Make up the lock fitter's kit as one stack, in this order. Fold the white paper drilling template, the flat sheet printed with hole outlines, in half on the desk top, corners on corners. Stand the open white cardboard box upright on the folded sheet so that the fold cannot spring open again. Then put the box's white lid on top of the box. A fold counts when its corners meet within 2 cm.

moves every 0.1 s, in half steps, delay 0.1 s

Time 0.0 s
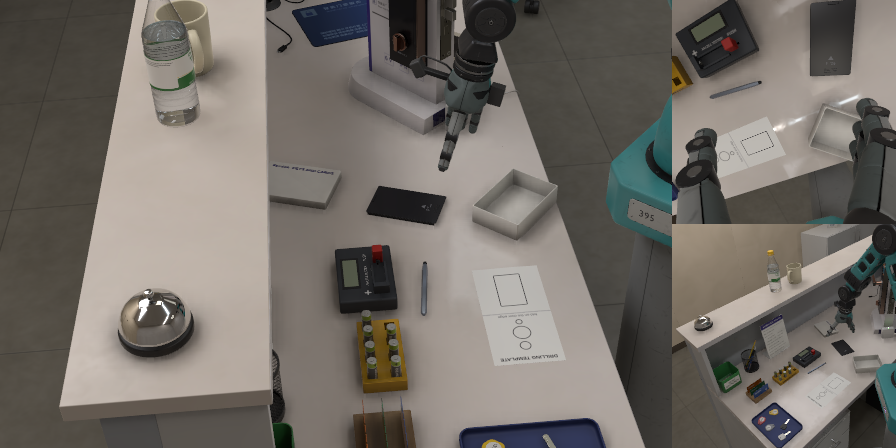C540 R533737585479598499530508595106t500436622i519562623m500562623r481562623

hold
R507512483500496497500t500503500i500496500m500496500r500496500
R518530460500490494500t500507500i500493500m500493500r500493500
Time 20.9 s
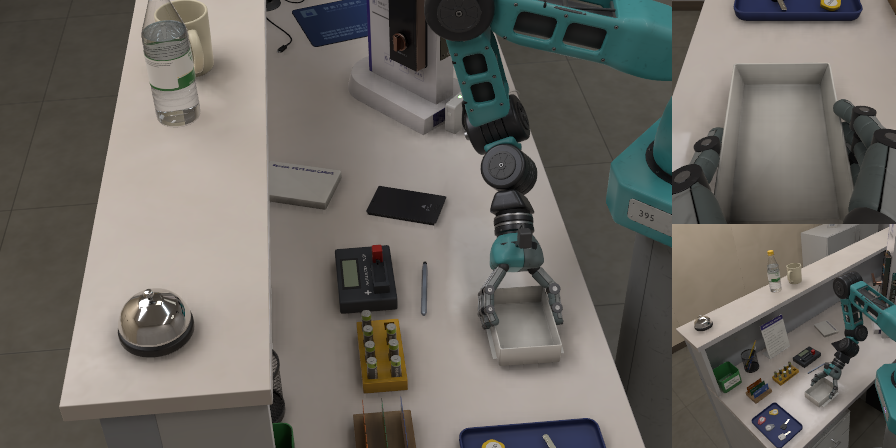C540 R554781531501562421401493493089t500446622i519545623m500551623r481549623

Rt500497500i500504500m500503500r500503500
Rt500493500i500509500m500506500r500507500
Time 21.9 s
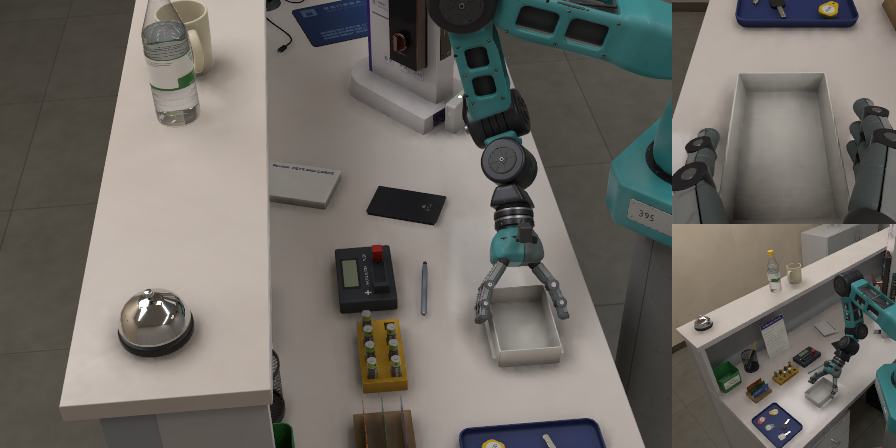C540 R554777531501562421401493493106t500438622i519560623m500560623r481560623

R500448500
R500470500
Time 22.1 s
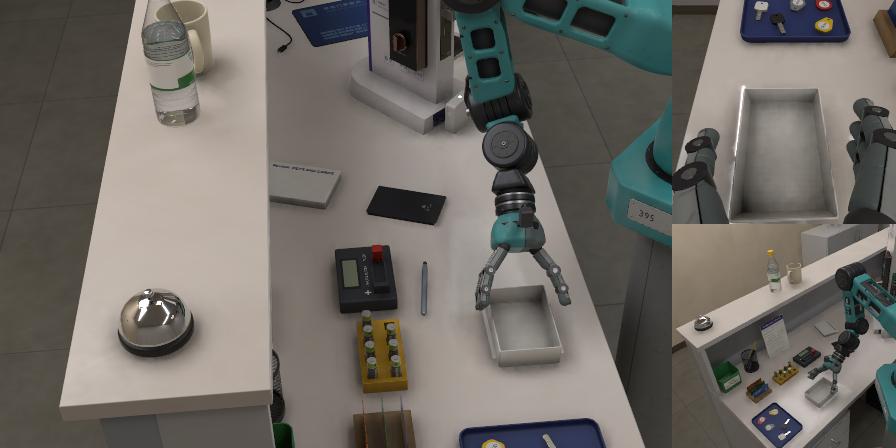C540 R554770531501562421401492493106t500438622i519560623m500560623r481560623

hold
hold
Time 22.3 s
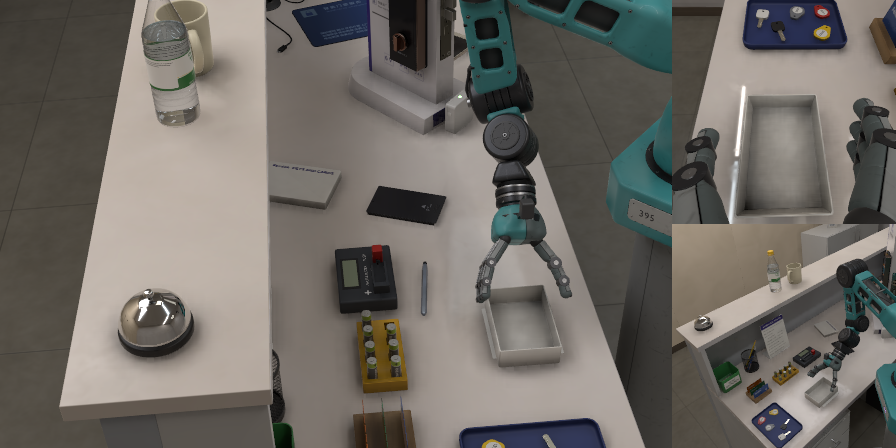C540 R554768531501562421401493493106t500438622i519560623m500560623r481560623

R500500500
R497498503502502499500t500498500i500502500m500502500r500502500
R481492521506510498500i500503500m500503500r500503500
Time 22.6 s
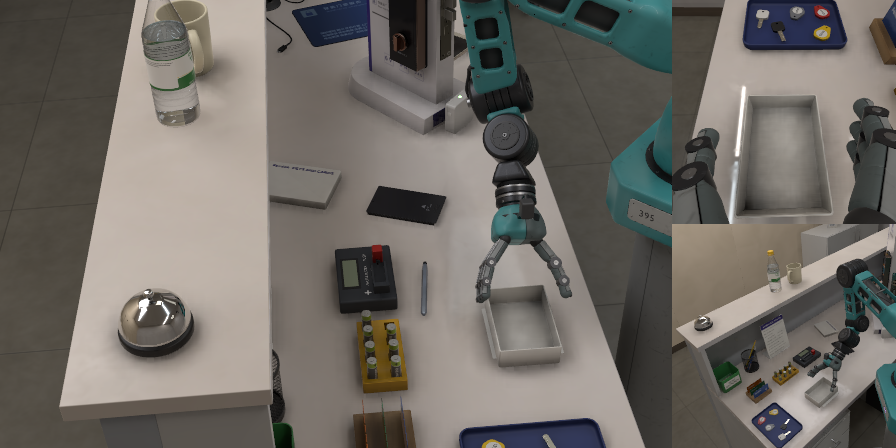C540 R554768531501562421401493493106t500438622i519560623m500560623r481560623

R463484543512520495500t500498500
R446478563518530490500
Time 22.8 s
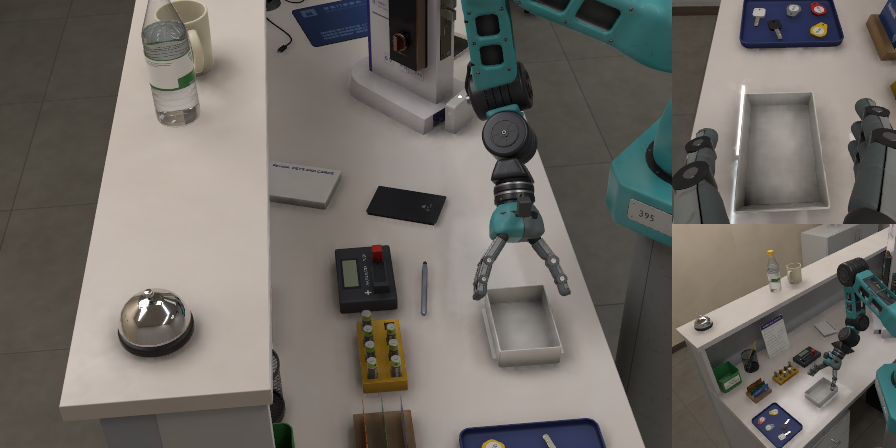C540 R552767533499563423400494496106t500437622i519562623m500562623r481562623

R434476576522536489500
R429476583522540492500
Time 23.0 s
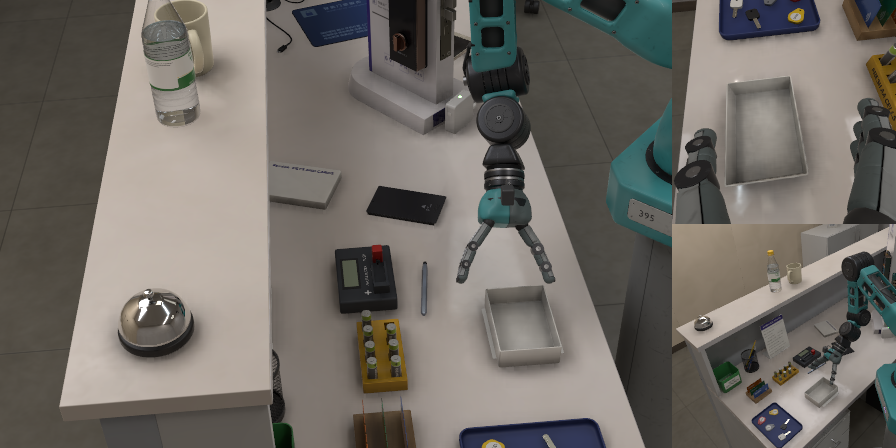C540 R546765540492568427400497508106t500436622i519563623m500563623r481563623

R429476586522544492500
R426480585520544493500
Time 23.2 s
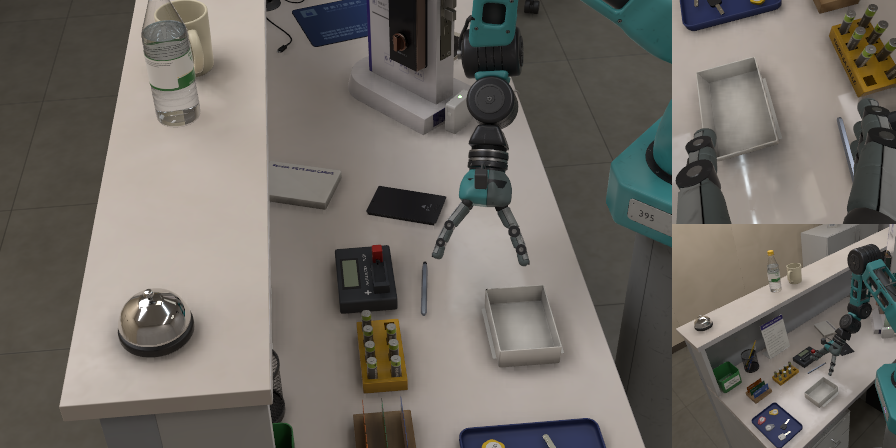C540 R538762549484574435403499522106t500436622i519563623m500563623r481563623

R426484585519546494500
R427490584516548497500
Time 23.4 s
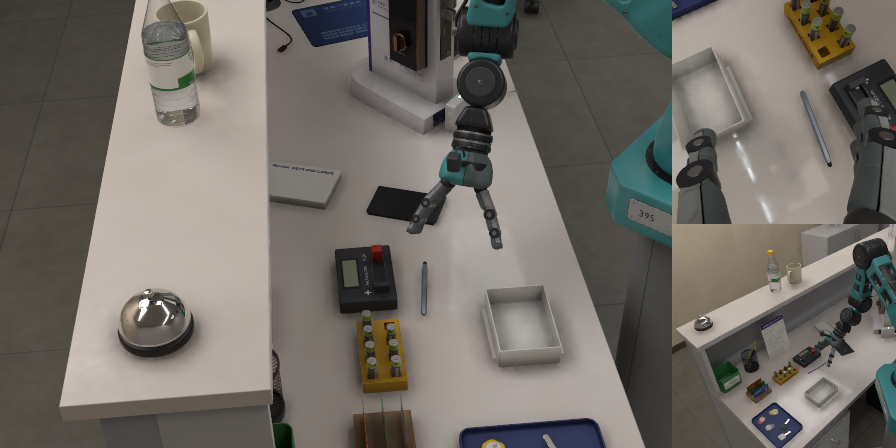C540 R529760559476580445408499539106t500436622i519563623m500563623r481563623

R427494584514548501500
R426498585512550505500
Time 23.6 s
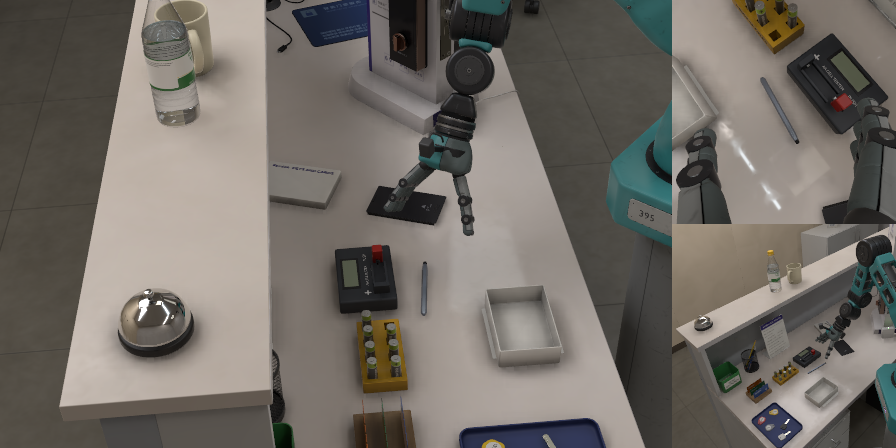C540 R520758569468583455417498555106t500436622i519563623m500563623r481563623

R426502585511550506500
R426504585508550509500
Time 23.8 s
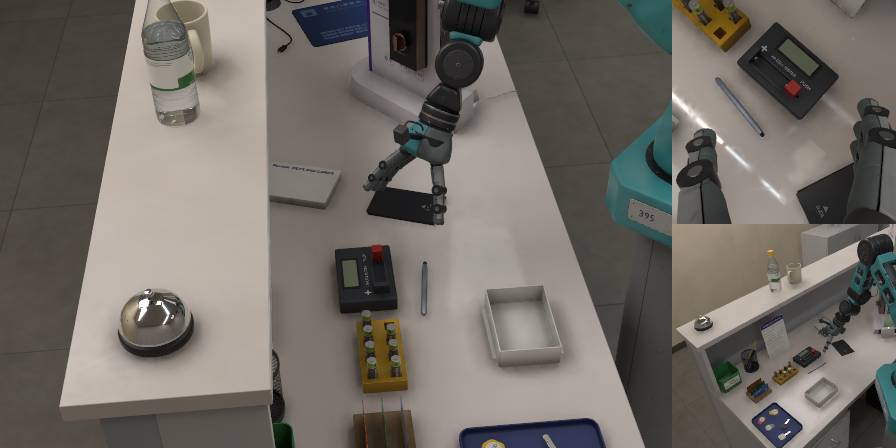C540 R512758578459584466429494570106t500436622i519563623m500563623r481563623

R426506585506550513500
R429512586503550516500
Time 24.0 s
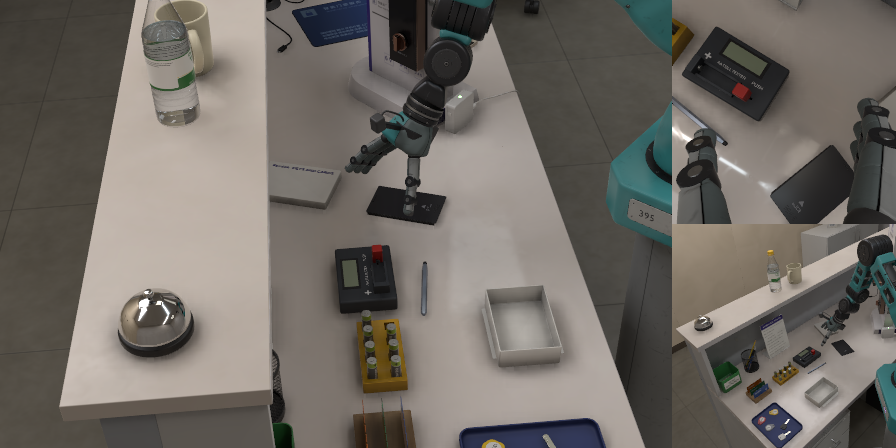C540 R503758588450584477444490582106t500436622i519563623m500563623r481563623

R427518584501550520500
R427522584501548523500
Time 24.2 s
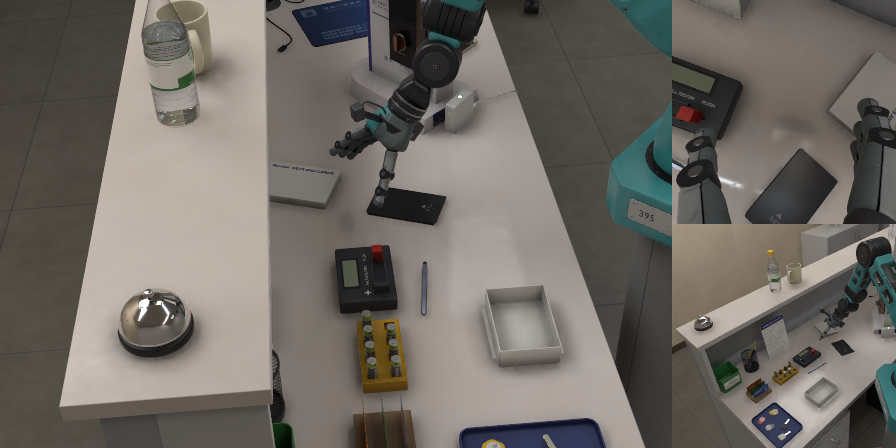C540 R494759598442581488461486591106t500436622i519563623m500563623r481563623

R427524584501548523500
R429528583498546523500
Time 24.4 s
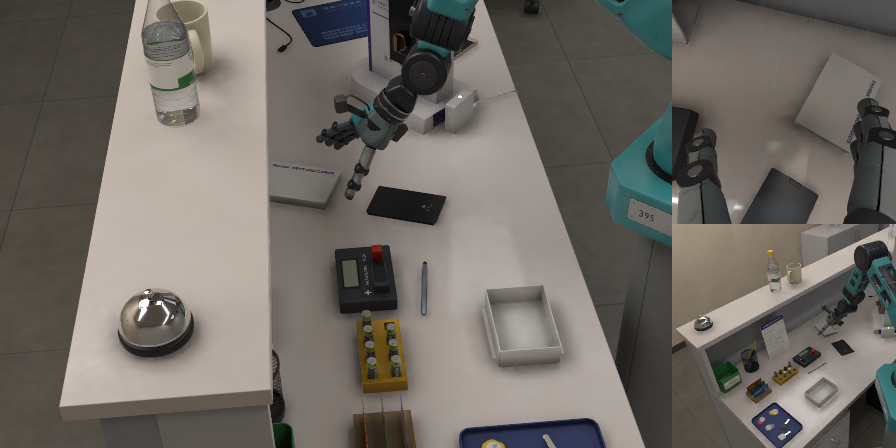C540 R484762610433574502485483597106t500436622i519563623m500563623r481563623

R432528574497542524500
R448524559499534520500
